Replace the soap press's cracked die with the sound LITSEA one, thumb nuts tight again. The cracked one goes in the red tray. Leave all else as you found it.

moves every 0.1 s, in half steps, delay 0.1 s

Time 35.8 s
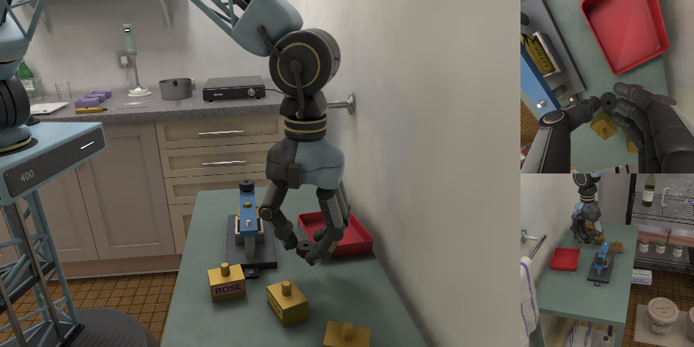C522 R516588377499600501591501459026t500477676i530518677m500526679r470519677e431449410

R510546494498512497500
R503518501m500490497
hold
hold
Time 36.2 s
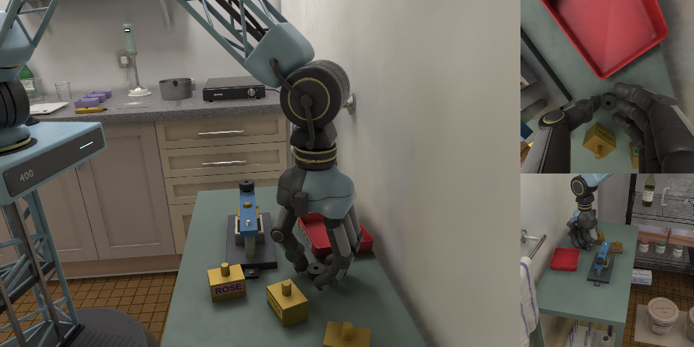C522 R518593376500600500589500454026t500476676i530519677m500525678r470520677e433452410

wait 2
Rt500504499m500494499
Rt500501500m500499500
Rt500499500m500501500
Ri500501500r500501500
Rt500498500i500502500r500502500
R498504501501502502500m500501500
R498492501t500495500i500504500m500504500r500504500
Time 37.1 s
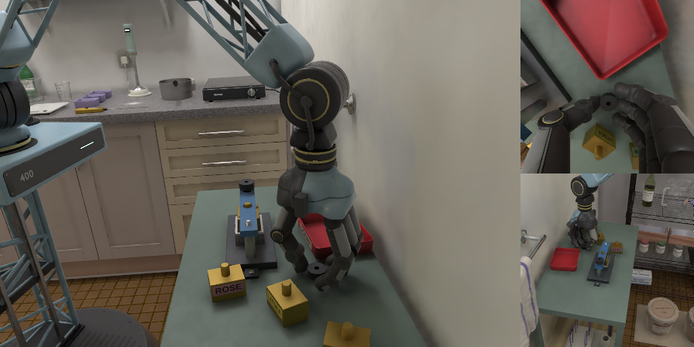C522 R518593376500600500589500454029t500475676i530520677m500527678r470521677e434452410

R497470502500504500500t500490500i500509501m500508500r500508501
R490430514500522500500i500510501m500508500r500509501
R482398528500548500500t500494500i500508501m500504500r500507501
R475388542498570501500m500499500r500504501
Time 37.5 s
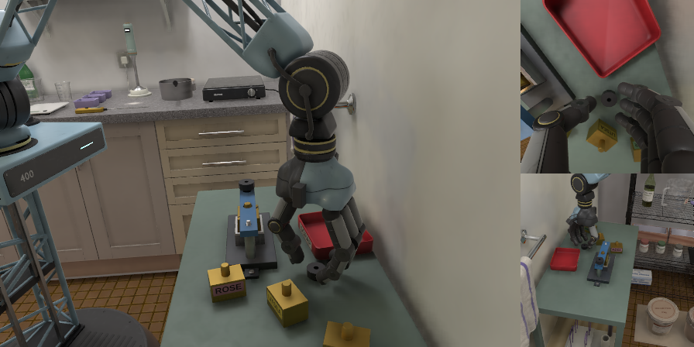C522 R517584378500600500583500444044t500467676i530529677m500534678r470529678e429445415

R470400550498584501500
R468426554501590502500r500502500
R467458552501594502500i500501500r500501500
R467482552501594502500
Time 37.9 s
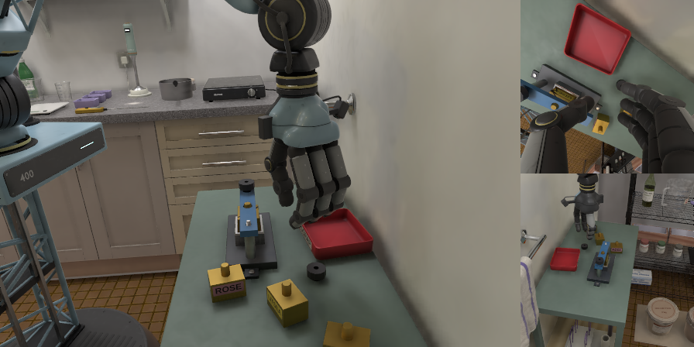C522 R512567386501600500546499411044t500465676i530531678m500533678r470532678e422436427

R469494553501594502500
R469496553500592500500
R467500549498592501500
R468500551499590503500
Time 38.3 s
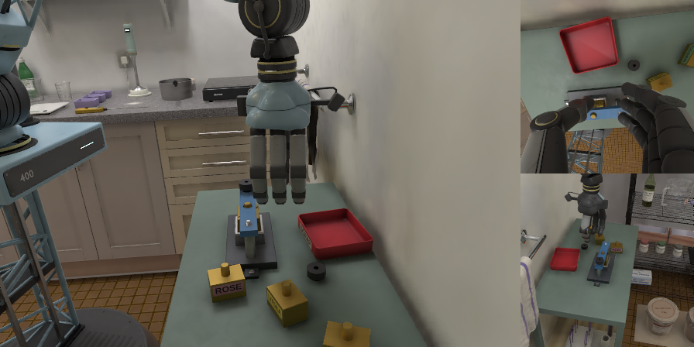C522 R505565397501600500482500402044t500465676i530532678m500533678r470532678e418431438

R468500551501590502500
R469500548500590500500e480486543
R469500548500590500500
R470500550499588503500
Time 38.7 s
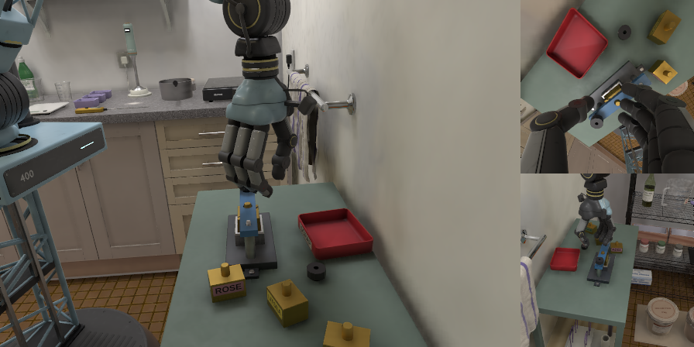C522 R498565408501600500422501438044t500465676i530532678m500533678r470532678e413427451

R471500551501588502500
R470506550500588500500
R470520545500584500500
R474534538499570503500
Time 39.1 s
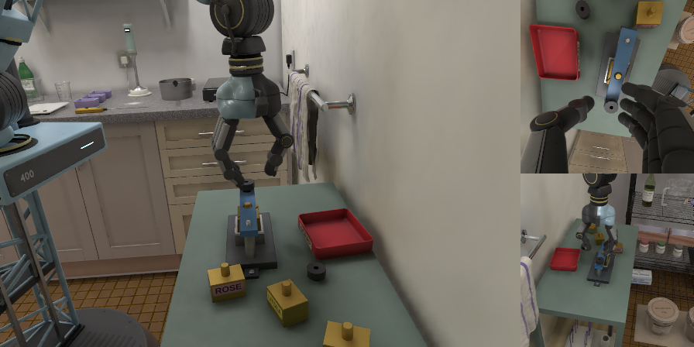C522 R493565417501600500401501487044t500465676i530532678m500533678r470532678e410426458

R486542523499542503500
R494536509500518500500
R500520500
hold
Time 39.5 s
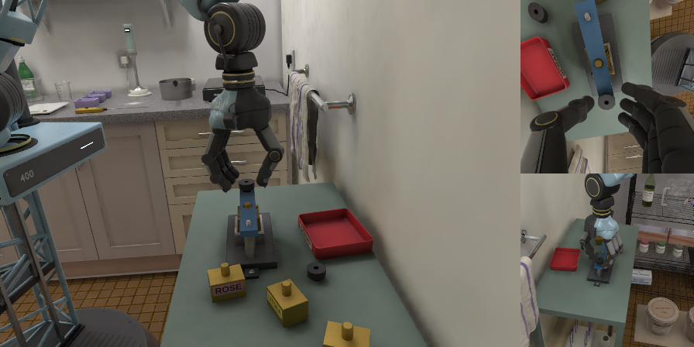C522 R489573423500600500402500521044t500465676i530532678m500533678r470532678e412427464

hold
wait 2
Rt500503500i500498500m500497500r500497500
R502500499500498500500t500506500i500494500m500494500r500493500
Rt500510500i500491500m500491500r500490500
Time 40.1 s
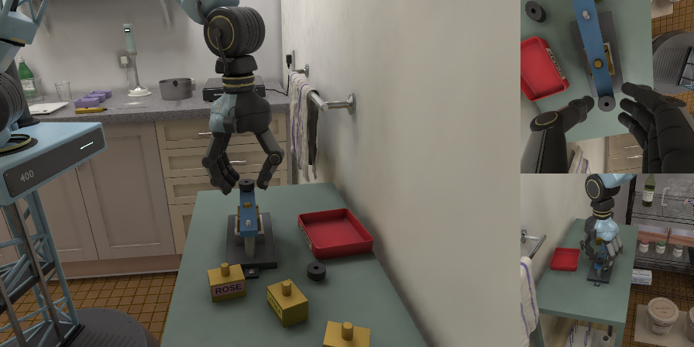C522 R489573423500600500402500521043t500466676i530532678m500532678r470532678e413428464

R504500500t500511500i500489500m500489500r500489500
Ri500493500m500493500r500498500
R502500499500498500500t500507498i500498499m500496499r500497499
R500500500t500516493i500495497m500490496r500493497
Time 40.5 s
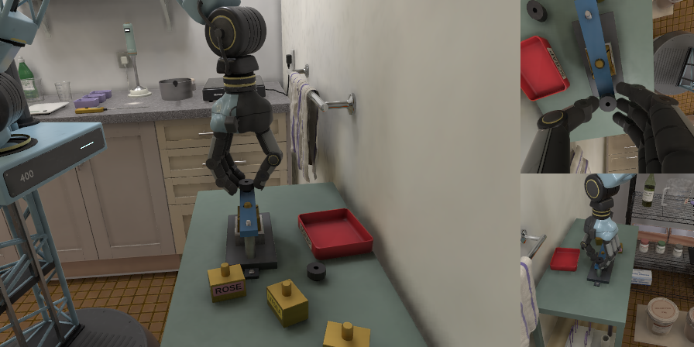C522 R490573422500600500402500521027t500475676i530521678m500525679r470522678e413428464

Rt500525488i500490496m500484494r500487495
Rt500525488m500483494
Rt500526488i500491497m500479493r500490497
R496498500500498500500t500524489m500478493
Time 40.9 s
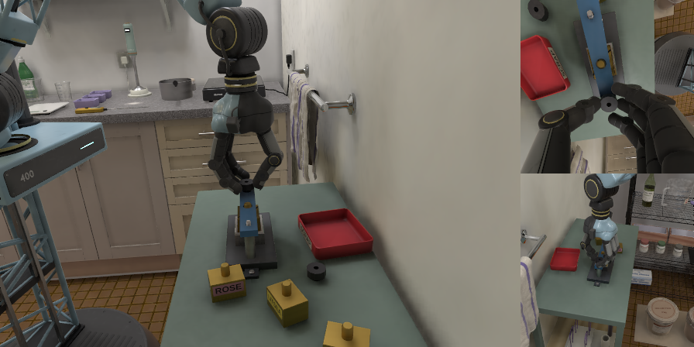C522 R490574422500600500402500520025t500478674i530514674m500526678r470512674e414428464

R496498500500496500500t500524489i500496499
R496498500500486500500m500477493
R497498502500472500500
R495498503500442500500
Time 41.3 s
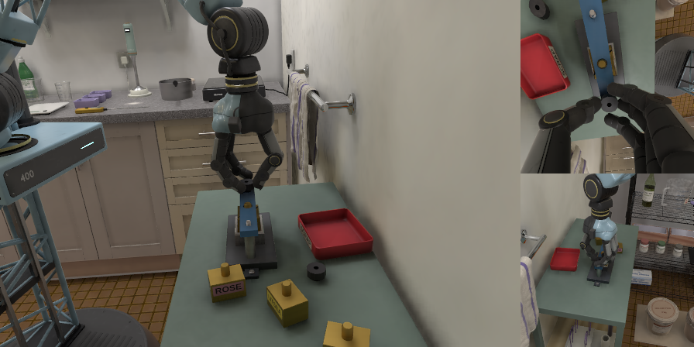C522 R490574422500600500401500513024t500479674i530508673m500527679r470506673e414428463

R495498503500416500500
R494498502502400499500
R494498502502396499500
R494498502502396499500
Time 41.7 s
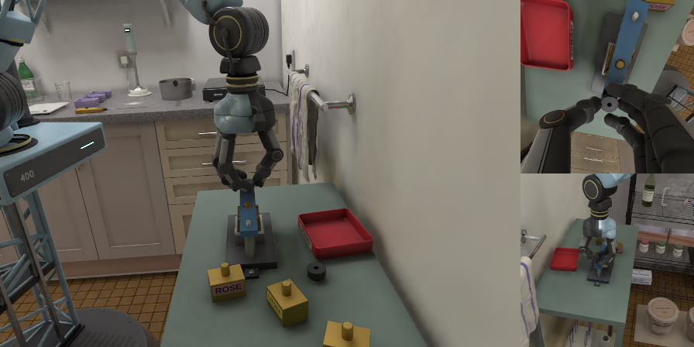C522 R491574423499600500406499466024t500479674i530508673m500527679r470506673e413427458

R494498502502396499500i500499500m500476492r500499500
R493498500502396499500
R494498499502396499500
R494498499502396499500
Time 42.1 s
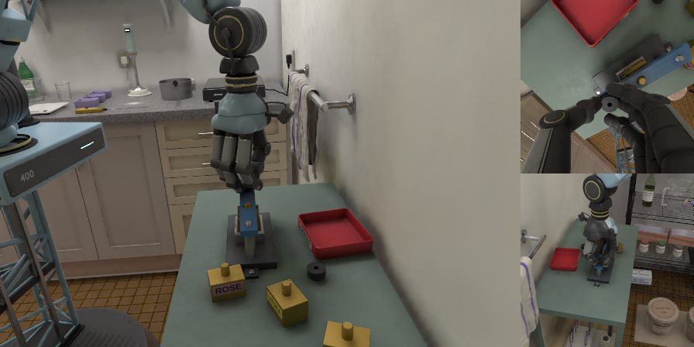C522 R490573423499600500452499412024t500479674i530507673m500527679r470505673e411425452

R493498497502398499500
R495498496502400499500
R495498496502400499500t500523491m500475492
R497498495503400501500
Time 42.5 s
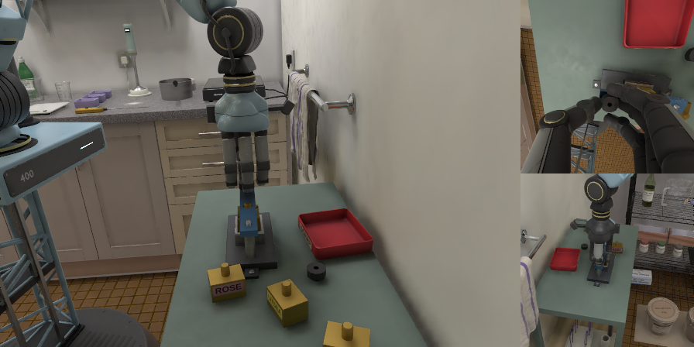C522 R489573424500600499521499402024t500480674i530507673m500527679r470505673e408424445

R497498495503400501500
R500498496503400501500t500521491i500501501r500501501
R500498496502400499500t500520491i500502501m500476492r500502501
R500498496500402500500t500518492i500502501
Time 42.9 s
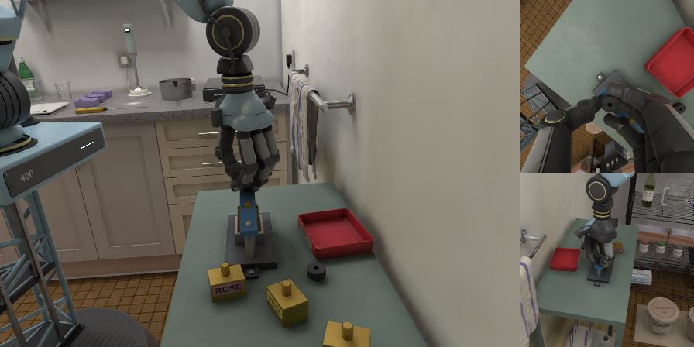C522 R489573423500600500579500438024t500480675i530507673m500528679r470505673e407424439

R500498496501402502500t500517493i500502501m500477493r500502501e493502459
R502500496501400502500i500502501r500502501
R502498496501400502500t500516494
R502498499500400500500m500478493
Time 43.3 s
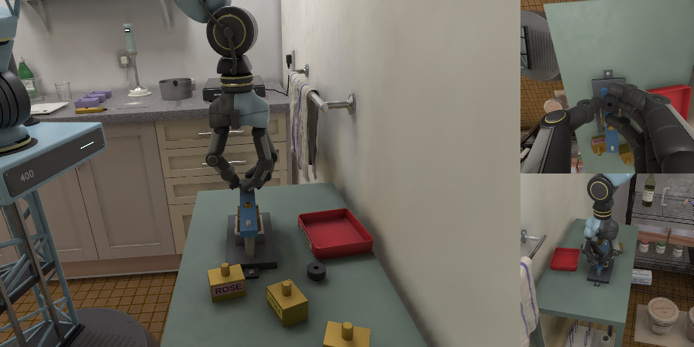C522 R489573422500600500600500502025t500479675i530509674m500527679r470507674e405424431

R502500499501398502500
R502500499501396502500t500516493i500501500m500479493r500501500
R502500499501396502500
R502498499500396500500t500515494
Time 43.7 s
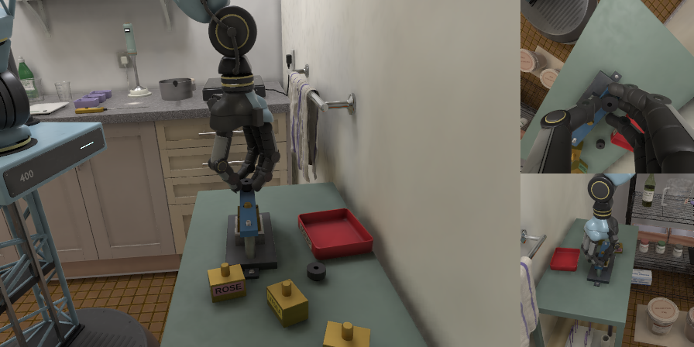C522 R489573422500600500574500567025t500479676i530510674m500527679r470508674e404425425

R501500502500398500500
R501500502500398500500t500517493i500499500m500477493r500499500
R501500502501398502500
R501500502501396502500
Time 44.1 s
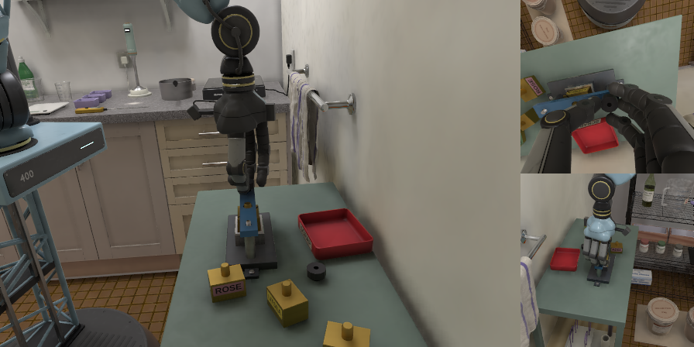C522 R489573421500600500512500599025t500479676i530510674m500527679r470509674e403427417

R499500503500396500500
R499498503500400500500
R498500504500424500500
R497500502500450500500
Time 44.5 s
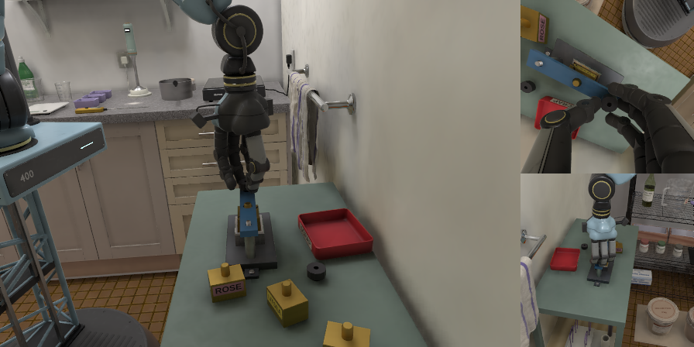C522 R490573422500600500443500582025t500478676i530510674m500527679r470508674e402430408

R497498502500476500500
R497500502
Rt500517493i500501500m500479493r500501500
hold
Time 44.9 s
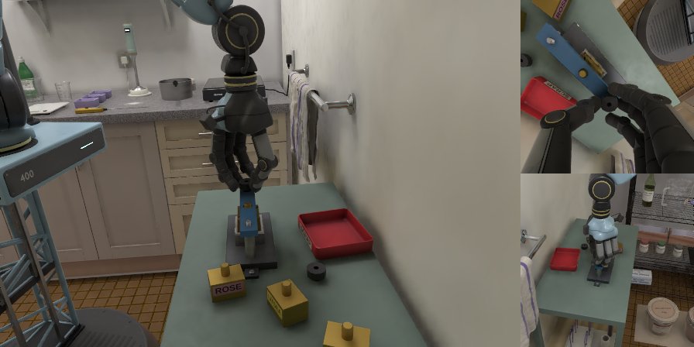C522 R490573422500600500426500567025t500478676i530510674m500526679r470509674e402431405

hold
Rt500509497m500488497
R495500503t500501500i500499500m500499500r500499500
Rt500499500i500499500m500501500r500499500
R495500503i500501500r500501500
R495500503500502500500t500501499i500502500m500501500r500502500
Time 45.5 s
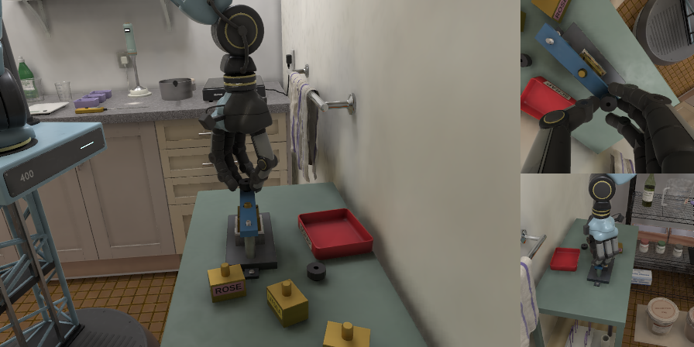C522 R490573422500600500426500567029t500475677i530510674m500527679r470508674e402431406

Rt500501499m500502500
Rt500498499i500505500m500505500r500505500
R498500501500504500500t500494499i500513502m500507499r500515502
R498498501500512500500t500492499i500516503r500518503
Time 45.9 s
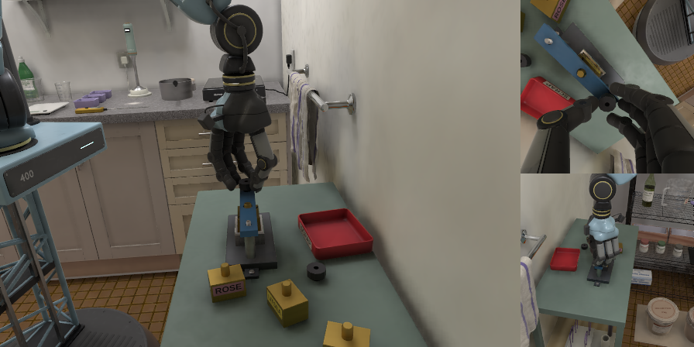C522 R489573422500600500426500567034t500473676i530513674m500530679r470512674e402430406

R500496500500524500500t500492499i500514503m500502499r500515503
R500498500500554500500t500497500m500499500r500509502
R500500500500584500500i500504501m500498500
R500500500500600500500t500502501m500497500
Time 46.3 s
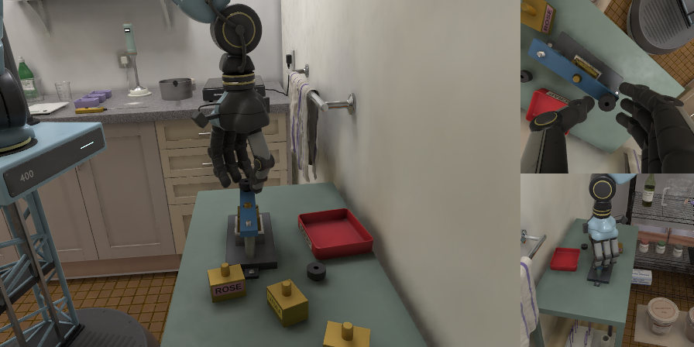C522 R489572422500600500446500584044t500466675i530529678m500533678r470529678e402429408

R500498500500604500500t500501500i500502500
R500498500500604500500t500501500i500501500r500501500
R500500500498604501500
R500500500498602501500e506494532
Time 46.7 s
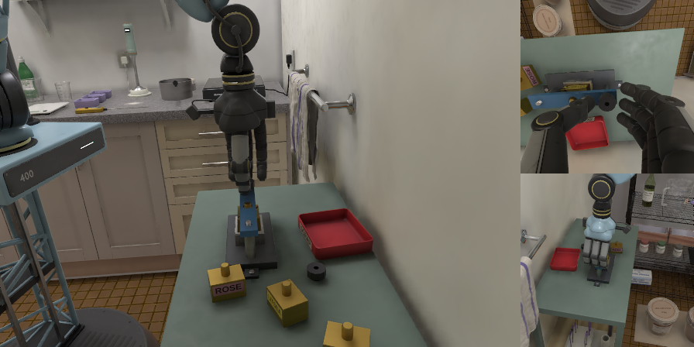C522 R489572422500600500516500599040t500467676i530530678m500531678r470530678e403427417

R500500500500600500500
R499500498500600500500
R500500500500600500500
R501500502500600500500
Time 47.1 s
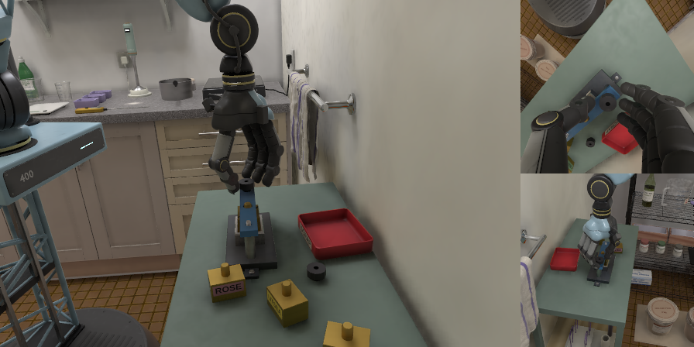C522 R489572422500600500576500564040t500467676i530530678m500531678r470530678e404425424

R500498500500598500500
R500498500500598500500
R500500500500598500500
R500500500500600500500
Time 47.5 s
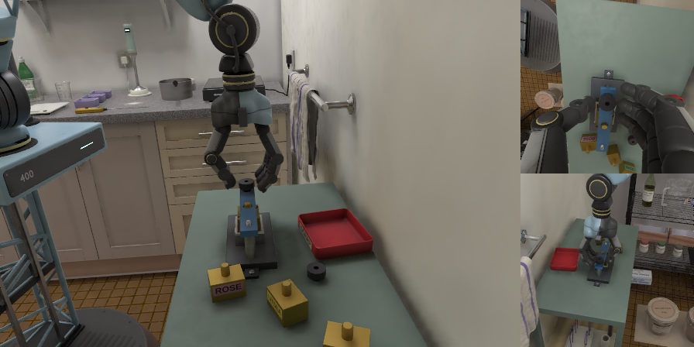C522 R490572422500600500600500492040t500467676i530530678m500531678r470530678e405424432

R498500501498600501500
R498500501498600501500
R500500500500598500500
R500500500500598500500
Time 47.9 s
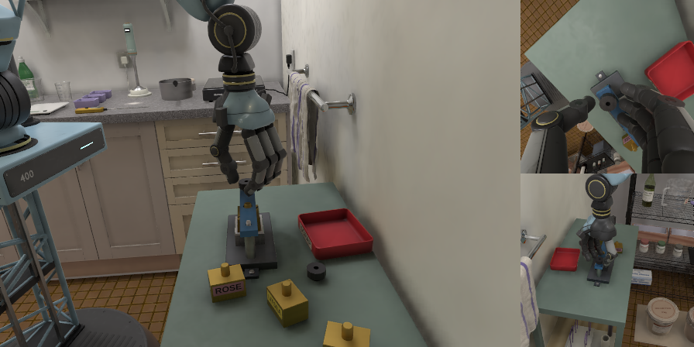C522 R489572423500600500577500436040t500467676i530530678m500531678r470530678e407424437

R500500500500598500500
R500500500498600501500
R500500500498600501500
R500500500500600500500
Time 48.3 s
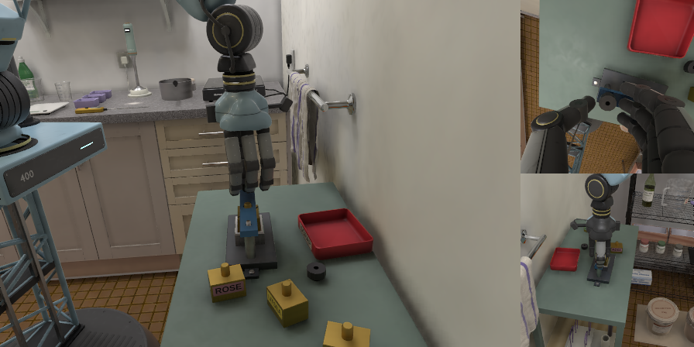C522 R489572422500600500518500402040t500467676i530530678m500531678r470530678e408424444

R500500500500598500500
R500500500500598500500
R500500500498598501500
R500500500498600501500
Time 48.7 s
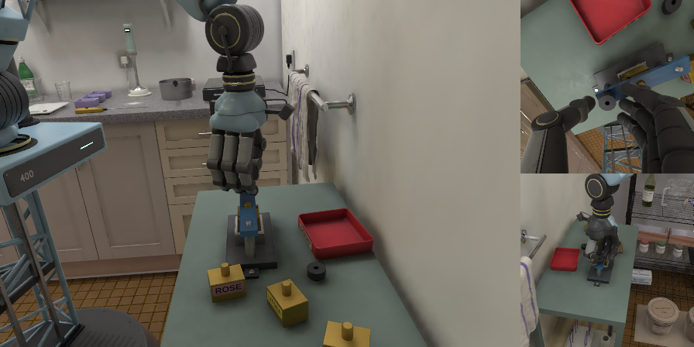C522 R489572423500600501451501413040t500467676i530530678m500531678r470530678e409425450

R500498500498600501500
R500498500500600500500e504504528
R500500500500598500500
R500502500498600501500
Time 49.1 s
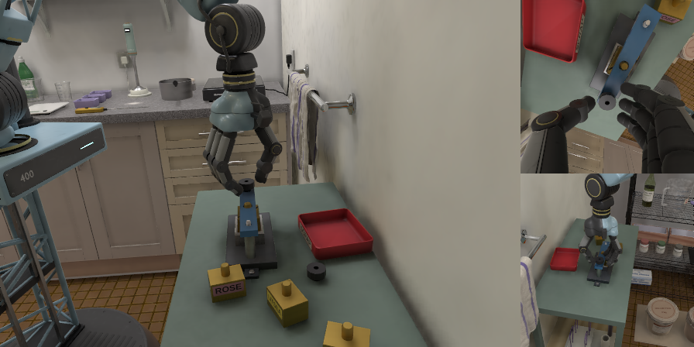C522 R489572423500600501406500466040t500467676i530530678m500531678r470530678e411426457

R500502500498588501500
R501502502498560501500
R499502498500532500500
R499502498500512500500
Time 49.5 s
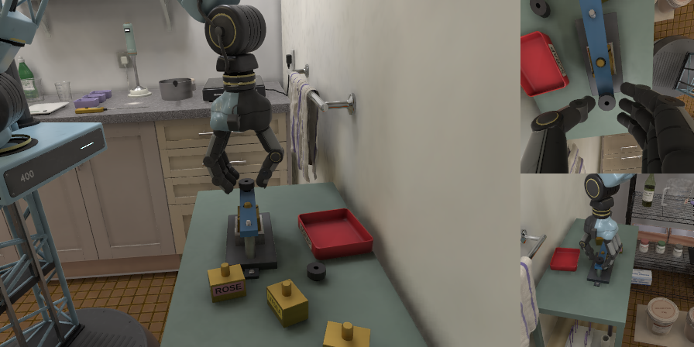C522 R489573423500600500402500518040t500467676i530530678m500531678r470530678e412427463

hold
hold
R500500500500500500500
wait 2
Rt500503500i500498500m500497500r500498500
R502500499t500505500i500496500m500495500r500496500
Ri500496500m500495500r500496500
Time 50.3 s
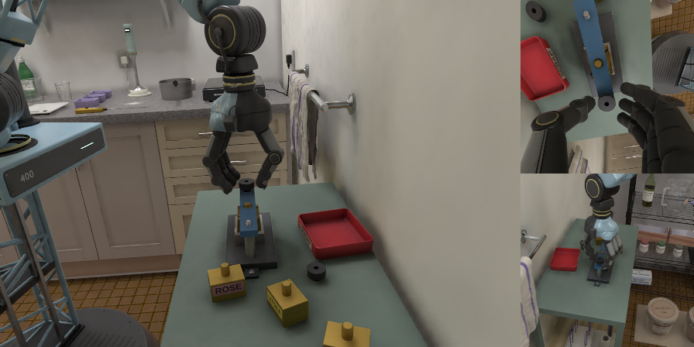C522 R489573423500600500402500521039t500467676i530530678m500530678r470530678e413428464

R503500501500498500500t500505500i500496500m500495500r500496500
Rt500505500i500496500m500495500r500496500
R500500500499496498500i500496500m500499500r500496500
R500500500499488498500t500504499i500499500m500497499r500499500
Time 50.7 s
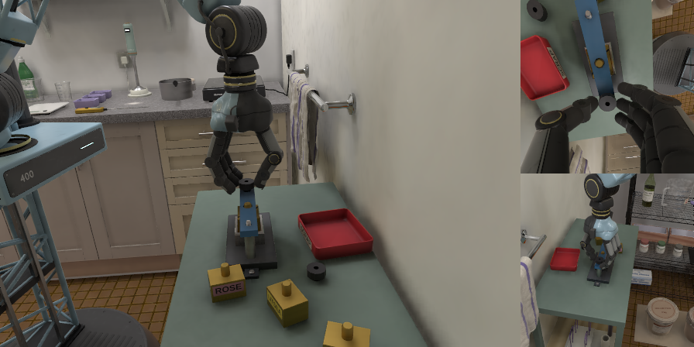C522 R490573423500600500402500520028t500473676i530525678m500525679r470525678e413428463

R500500500500472500500t500510497i500497499m500493498r500497499
R500500500501442502500t500515494i500494498m500490497r500494498
R500500500500414500500t500513495i500495498m500491497r500495498
R497498499500400500500t500513496i500495499m500489497r500495499
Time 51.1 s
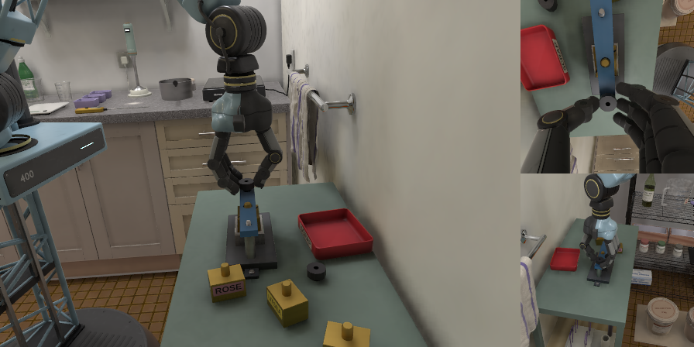C522 R490573423500600500400500500026t500476675i530521677m500525678r470522677e412427461

R497498499500396500500t500510497i500498500r500498500
R497498499502396499500
R497498499502396499500t500508497i500501500m500491498r500501500
R497498499502398499500t500507498i500502501r500502501
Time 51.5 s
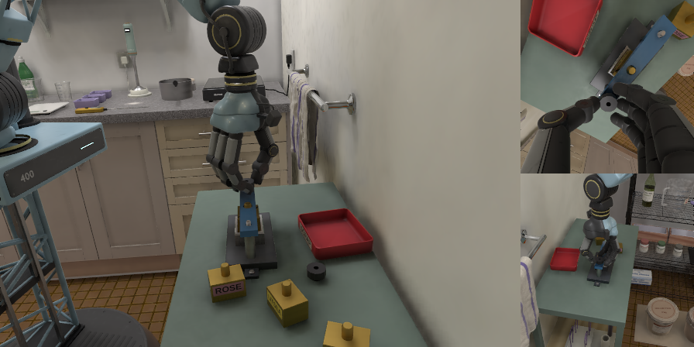C522 R490573423500600500424500434026t500477675i530517676m500526678r470517676e411426454

R497498499500400500500t500506498m500492498
R499498498500400500500t500505499i500502501m500492498r500502501
R499500498500402500500t500504498i500502500r500502500
R499500498502402499500i500502500m500493498r500502500
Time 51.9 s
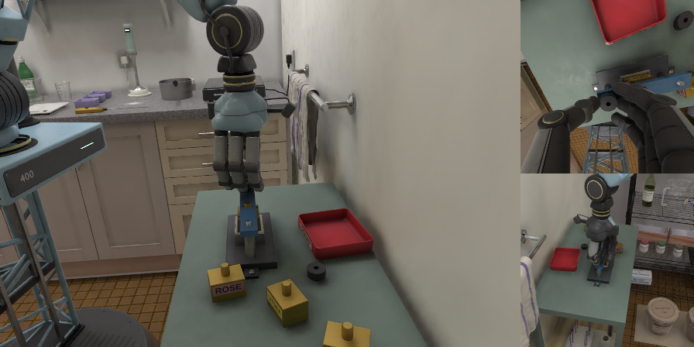C522 R490573423500600500494500400027t500476676i530519677m500526679r470519677e408425446

R499500498502402499500t500504498
R500500500500400500500t500505498m500492498
R500500500500402500500t500509498i500498500m500491498r500498500
R500498500501402502500t500511496i500497499m500490497r500497499
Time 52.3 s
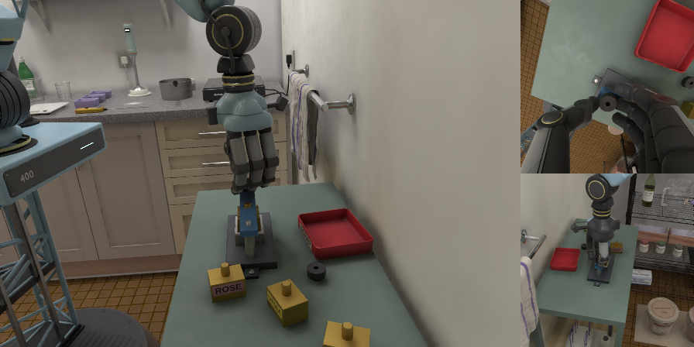C522 R489573423500600499559499419027t500475675i530521677m500525678r470521677e407424440

R500498500501402502500e493500459
R500500500500402500500t500510497
R499498498502402499500t500509497
R500500500503402501500t500508498i500500501m500490498r500500501
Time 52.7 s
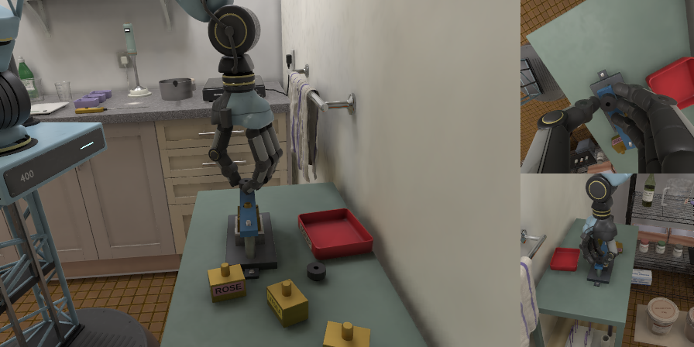C522 R489573422500600499594500467026t500476675i530518676m500525678r470518676e406424434

R500500500501400502500t500507498i500501501r500501501
R500498500500400500500m500491498
R500500500500398500500t500506498i500501500m500492498r500501500
R500500500500398500500t500505499i500502500m500493498r500502500
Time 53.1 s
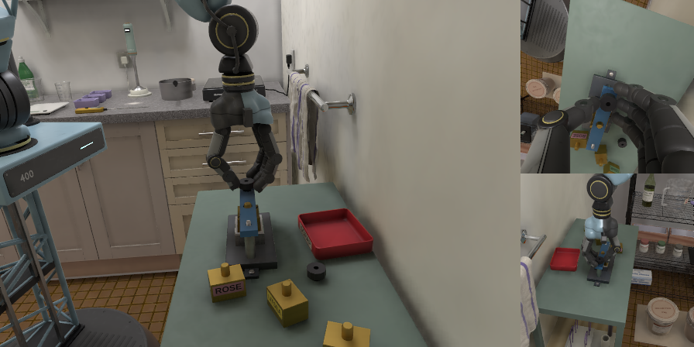C522 R489573422500600500594500535026t500476675i530519677m500525679r470519677e405425428

R500500500501398502500t500504499
R500500500500398500500t500503499
R500500500500396500500t500504499
R498500501500396500500
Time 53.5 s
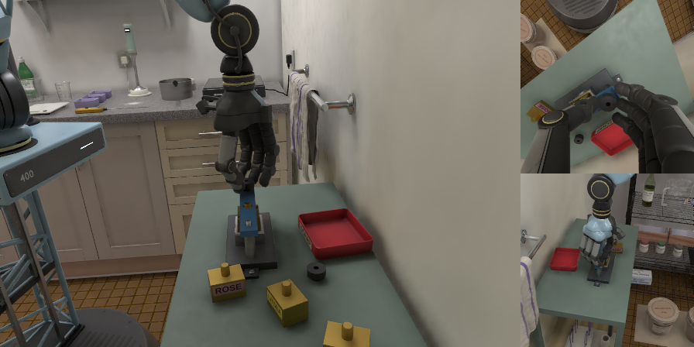C522 R490573422501600500539500592027t500475676i530521677m500525679r470521677e403426419

R500500500501398502500t500506498m500493498
R500500500501398502500
R500500500500398500500m500492498
R498500501500398500500i500499500r500499500
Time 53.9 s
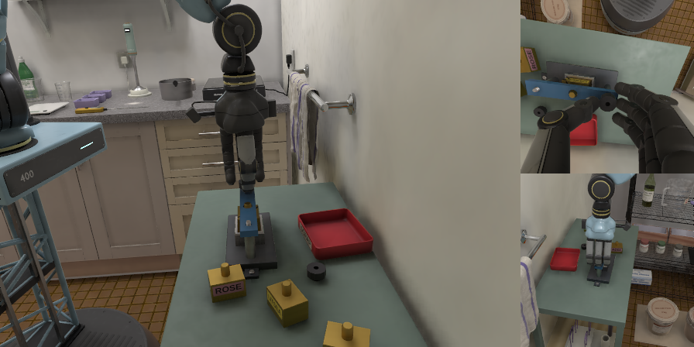C522 R490573422500600500477500597027t500475676i530521677m500525679r470521677e403428413

R498500501500420500500
R500500500500446500500
R500500500500474500500
hold
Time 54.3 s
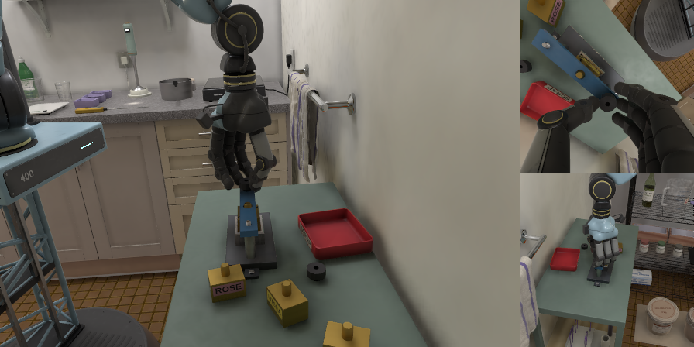C522 R490573422500600500428500570026t500475676i530520677m500525679r470520677e402430406

hold
R497500499m500494498
R497502499t500502499m500497499
Rt500499500m500501500
R498502501500502500500i500501500r500501500
R498500501500512500500t500499500i500502500m500501500r500502500
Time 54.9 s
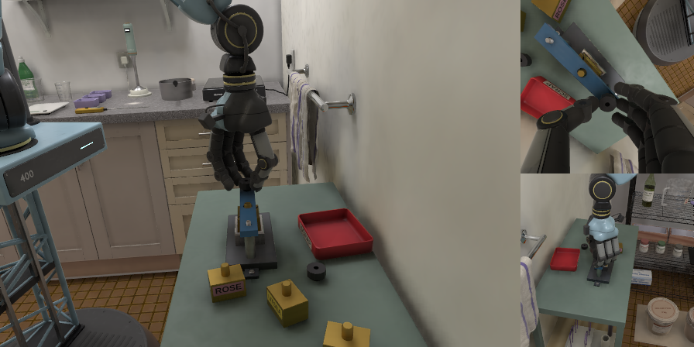C522 R490573422500600500426500567028t500474676i530520677m500525679r470520677e402431405

R498498501500526500500t500499500m500501500
R498498501500554500500t500498500i500503500m500503500r500503500
R500500500500582500500t500494500i500507500m500506500r500507500
R500500500500600500500t500493500i500508501m500505500r500508501
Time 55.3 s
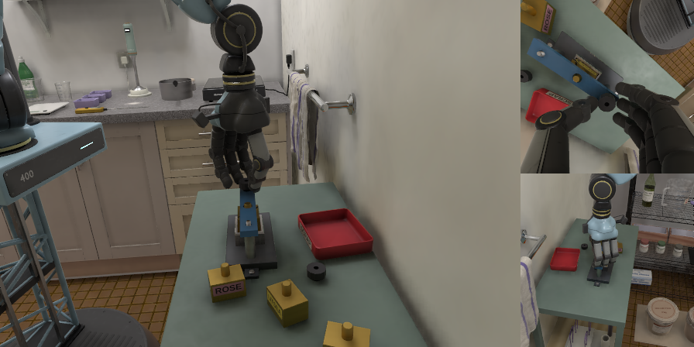C522 R489573422500600500453500588034t500471676i530524677m500528679r470524677e402429410

R500500500500604500500t500496500m500503500
R500498500500604500500i500504501
R500500500500602500500m500500499
R500500500500600500500r500501500
